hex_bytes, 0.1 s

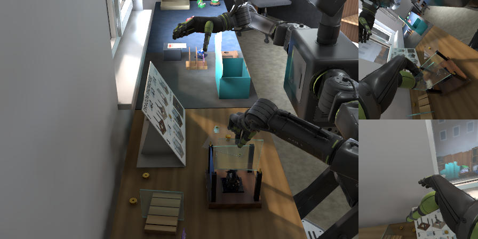R 28 477 1236, -50 48 -72, -86 -35 37, 96, tips 15 -12 123, 21 106 124, 4 106 125, -13 107 122, -28 104 102. L 172 686 922, -22 97 12, -2 11 -99, 0, tips 14 -42 124, 22 -53 125, 6 -53 125, -10 -42 56, -22 -42 51. Camera 1754, -1 54 84, 100 2 0

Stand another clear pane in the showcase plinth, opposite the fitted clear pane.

80080080080080080000080080080080080080080080080080080080080080080080A805824800800800FFF800800800800800800800800800800800800800800800
